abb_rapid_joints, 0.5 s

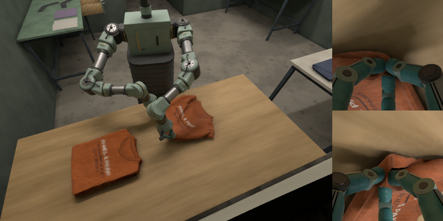R joints 67 27 -84 110 -124 82 131, 401 10 52, -11 41 -91, -23 88 42, 4, tips 0 -12 145, 2 4 146, -13 3 143. L joints 85 2 -107 57 -132 97 -44, 623 68 52, 16 28 -95, 30 -93 -22, 3, tips 0 5 145, 6 -7 147, -12 -6 143. Torso joints 372. Base. Camera 1071 13 893, -61 5 -79, 11 99 -2
T_ROB_R: MoveAbsJ [67.0,27.2,-84.2,109.6,-123.9,82.0,130.9], vmax, fine, tool0;
T_ROB_R: g_MoveTo 3.9;
T_ROB_R: Set_thumb [0.0,-12.1,144.8];
T_ROB_R: Set_index [2.0,4.1,146.1];
T_ROB_R: Set_middle [-12.7,3.3,142.5];
T_ROB_L: MoveAbsJ [85.0,2.5,-107.1,57.3,-131.6,97.2,-44.5], vmax, fine, tool0;
T_ROB_L: g_MoveTo 2.5;
T_ROB_L: Set_thumb [0.0,5.4,144.8];
T_ROB_L: Set_index [5.9,-6.9,146.6];
T_ROB_L: Set_middle [-12.1,-5.5,142.7];
Set_torso [371.9];
Set_base [0.0,0.0,0.0];

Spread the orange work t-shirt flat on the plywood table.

T_ROB_R: MoveAbsJ [65.7,31.0,-84.3,108.7,-122.5,80.5,126.5], vmax, fine, tool0;
T_ROB_R: g_MoveTo 25.9;
T_ROB_R: Set_thumb [0.0,12.6,128.5];
T_ROB_R: Set_index [-29.3,-17.0,113.5];
T_ROB_R: Set_middle [14.9,-8.7,121.3];
T_ROB_L: MoveAbsJ [83.0,-1.7,-107.8,54.3,-135.1,94.3,-39.7], vmax, fine, tool0;
T_ROB_L: g_MoveTo 28.6;
T_ROB_L: Set_thumb [0.0,-19.4,126.0];
T_ROB_L: Set_index [-27.2,16.0,113.3];
T_ROB_L: Set_middle [14.3,8.3,122.0];
Set_base [0.0,-0.1,0.0];
